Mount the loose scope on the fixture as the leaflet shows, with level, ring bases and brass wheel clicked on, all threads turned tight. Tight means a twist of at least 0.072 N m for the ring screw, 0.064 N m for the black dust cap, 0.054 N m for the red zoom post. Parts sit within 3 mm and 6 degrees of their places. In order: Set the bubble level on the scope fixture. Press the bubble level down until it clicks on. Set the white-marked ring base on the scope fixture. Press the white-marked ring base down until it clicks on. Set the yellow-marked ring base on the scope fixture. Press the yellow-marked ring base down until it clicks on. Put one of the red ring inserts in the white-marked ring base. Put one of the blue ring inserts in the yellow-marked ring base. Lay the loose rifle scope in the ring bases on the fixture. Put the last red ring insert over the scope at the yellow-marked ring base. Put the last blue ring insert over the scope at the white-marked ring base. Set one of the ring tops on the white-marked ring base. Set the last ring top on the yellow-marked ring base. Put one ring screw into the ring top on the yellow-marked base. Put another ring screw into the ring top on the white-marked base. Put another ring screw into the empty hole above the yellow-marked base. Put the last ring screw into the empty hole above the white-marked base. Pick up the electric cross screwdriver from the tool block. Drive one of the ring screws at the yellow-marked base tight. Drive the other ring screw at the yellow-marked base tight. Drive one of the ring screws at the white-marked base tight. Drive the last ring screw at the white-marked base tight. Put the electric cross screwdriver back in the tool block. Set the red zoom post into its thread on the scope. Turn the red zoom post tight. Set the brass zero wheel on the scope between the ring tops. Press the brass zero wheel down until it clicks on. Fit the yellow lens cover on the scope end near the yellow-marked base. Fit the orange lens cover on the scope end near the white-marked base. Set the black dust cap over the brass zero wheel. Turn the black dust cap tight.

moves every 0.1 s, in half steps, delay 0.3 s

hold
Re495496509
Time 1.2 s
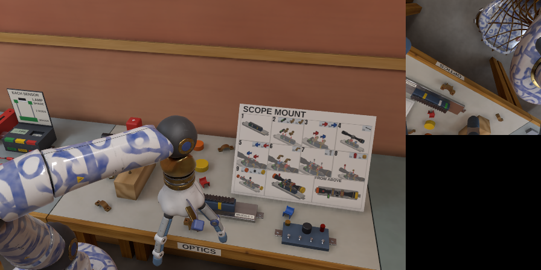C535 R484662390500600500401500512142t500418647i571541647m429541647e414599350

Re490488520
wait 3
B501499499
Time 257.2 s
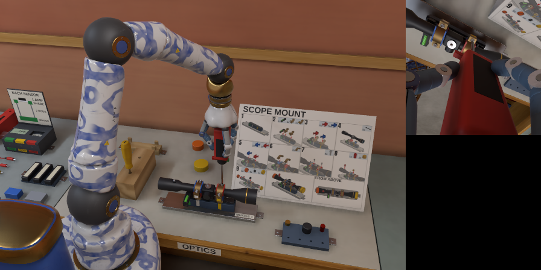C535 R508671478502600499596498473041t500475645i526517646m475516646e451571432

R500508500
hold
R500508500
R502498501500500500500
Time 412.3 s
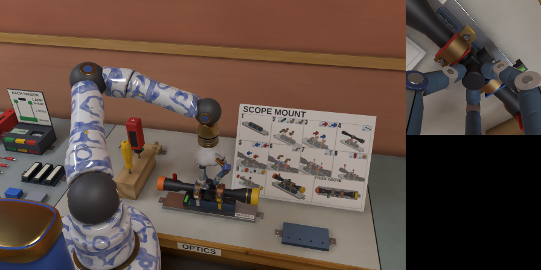C535 R498701474500600500400500495020t500482646i516509647m484509647e420616483

Rt500508497i487495494m511494495
Rt500503499i496498498m504498498
Rt500499500i501500500m499500500
Rt500499500i501501500m499501500
Rt500498500i501501500m499501500
Rt500498500i501501500m498501500
Rt500494500i506503500m495503500
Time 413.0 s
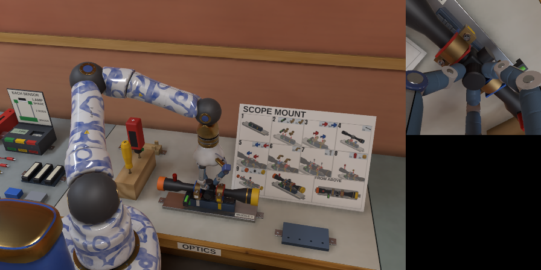C535 R498701474500600500400500496023t500481646i518509647m482510647e420616483

Ri505503499
hold
Ri501501499
R500500500500498500500
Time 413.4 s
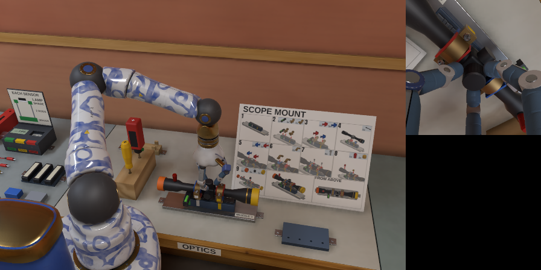C535 R498701474500600500400500496028t500478646i519511647m480511647e420616483

R500500500500484500500
R500500500500466500500
R500498500502446501500
R500498500503426499500e506480490
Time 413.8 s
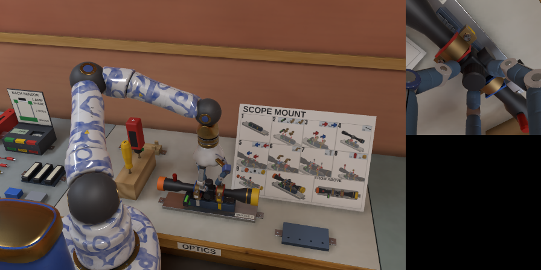C535 R498701474500600500400500494036t500474646i523513646m477513647e420616483

R500500500501404498500
R500500500499388497500
R501498498500380500500e513462482
R500500500500378500500
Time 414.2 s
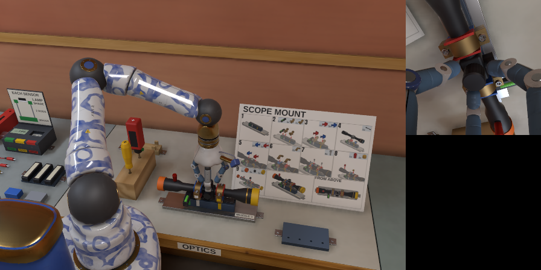C535 R498701474500600501409500459036t500474646i523513646m477513647e421612481

R500500500501380498500
R500498500501378498500e515460476
R500498500501380498500
R500500500501378498500
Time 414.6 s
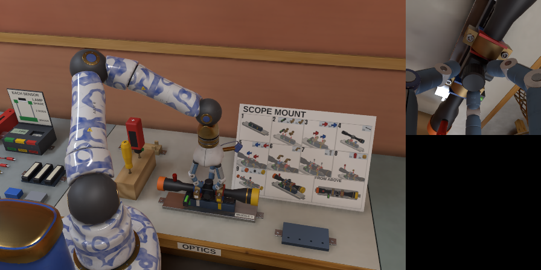C535 R498701474500600500471500404036t500474646i523513646m477513647e424605477

R500498500501380498500e523462470
R501498498500378500500
R500498500498380499500
R500498500501380498500
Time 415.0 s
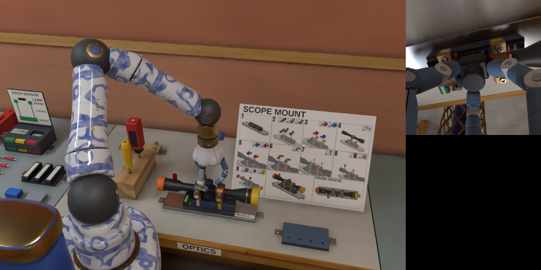C535 R498701474500600500556500417036t500474646i523513646m477513647e428596472

R500498500501380498500e529468468
R501498498500378500500
R500500500498380499500
R500500500500384500500
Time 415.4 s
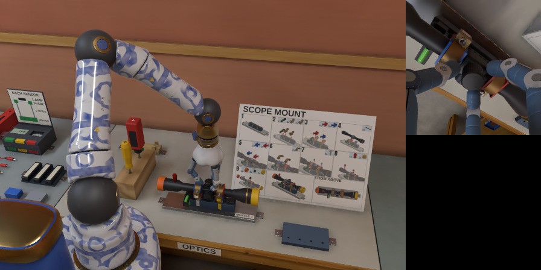C535 R498701474500600500600500502036t500474646i523513646m477513647e434588464

R500498500500406500500e522484476
R502498501500432500500
R500500500500464500500
R500500500500488500500
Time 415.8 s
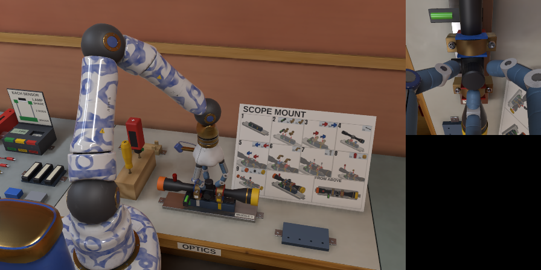C535 R498701474500600500571500571036t500474646i523513646m477513647e441582458

hold
hold
Rt500504500i497498500m505497499
hold
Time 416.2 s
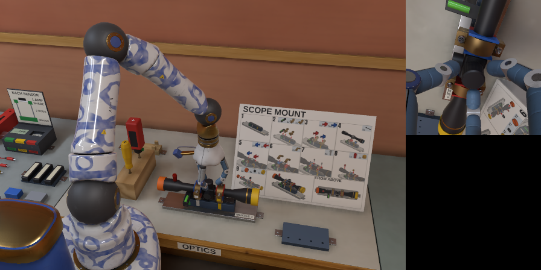C535 R498701474500600500545500589036t500474646i523513646m477513647e443581456

Rt500504500i497498500
Rt500504500i496498500m504498500
Rt500504500m504498500
Rt500502500i496498500
Rt500499500i499500500m504497500
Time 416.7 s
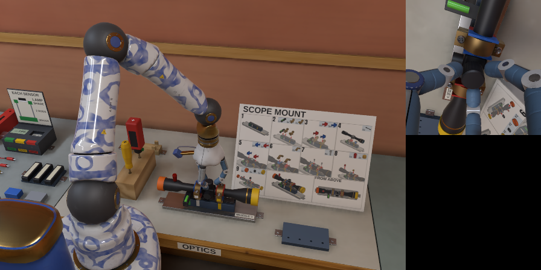C535 R498701474500600500545500589029t500478646i520511646m481511646e443581456

Rt500504498i496498498m504497498
Rt500509496i491495495m509495495
hold
Rt500508497i492495496
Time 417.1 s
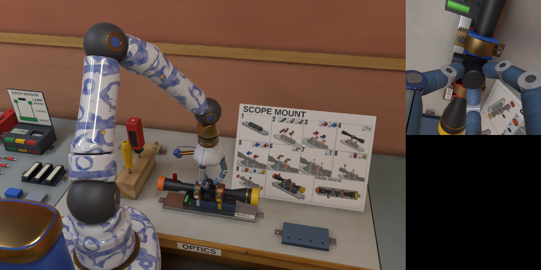C535 R498701474500600500545500589024t500479647i518510647m484510647e443581456

hold
Ri492495496m509495495
hold
Rt500508497i491494496m509494495
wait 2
R501498498500548500500t500509496i490494495m510494495
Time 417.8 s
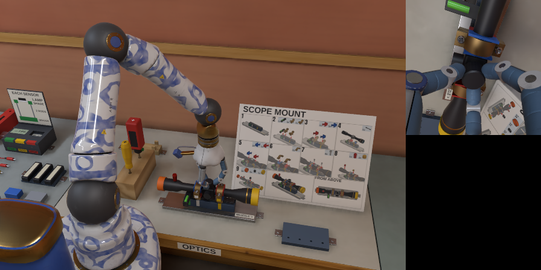C535 R498701474500600500545500589021t500481646i517510646m485509646e443581456

R502500497500592500500e475516525
R501500498500586500500t500510496i489494495m511493495
R501498498500558500500i488493494m512492494
R501500498502544501500
R501500498500540500500
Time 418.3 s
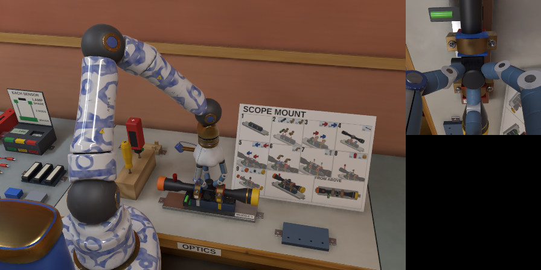C535 R498701474500600500577500564021t500481646i517509646m485509646e441583458

R501498498500540500500t500511495m510493494
R500500500500540500500e485510512
R500500500500540500500
R500498500500538500500i486496494m509491494
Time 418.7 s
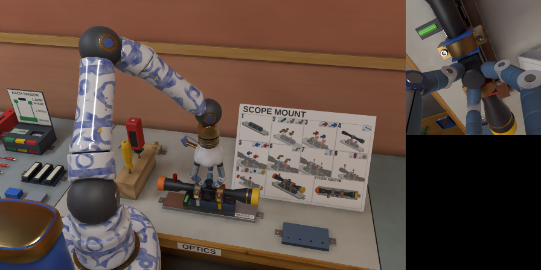C535 R498701474500600500594500535021t500481646i518508646m486509646e438585461

R500500500500528500500
R500500500500496500500
hold
hold
